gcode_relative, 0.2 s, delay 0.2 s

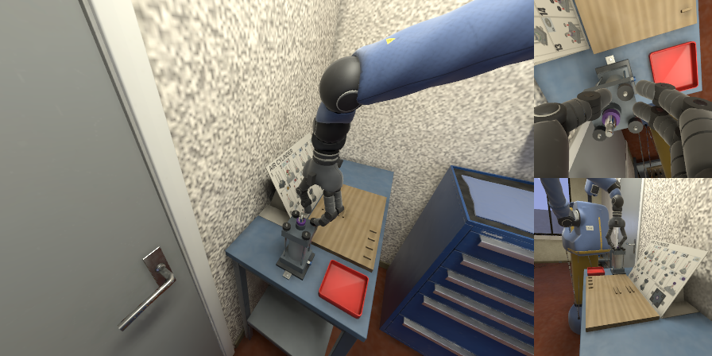R 580 -42 217, 0 0 -100, -65 -76 0, 28, tips 0 -26 177, 15 25 178, -15 24 178. Base. Camera 144 14 619, 81 17 -56, 20 -98 0

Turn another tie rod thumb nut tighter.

G91 G1 X-0.3 Y0.2 Z-2.5 A0.0 B0.0 C0.0 S28.1
